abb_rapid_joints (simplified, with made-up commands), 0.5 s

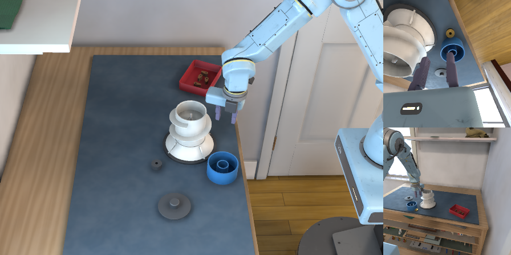R joints 26 32 31 108 -37 54 -68, 540 -30 164, 0 0 -100, -94 34 0, 35. Torso joints 529. Base. Camera 732 1052 1158, -5 -72 -69, -100 4 4
MoveAbsJ [26.1,32.5,31.0,107.6,-36.8,53.9,-67.7], v10, fine, tool0;
g_MoveTo 35.1;
Set_torso [529.0];
Set_base [0.0,0.0,0.0];

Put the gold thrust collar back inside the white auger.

MoveAbsJ [19.2,38.1,25.1,114.3,-38.3,39.1,-51.5], v200, fine, tool0;
g_MoveTo 35.0;
Set_base [-0.1,0.0,0.0];
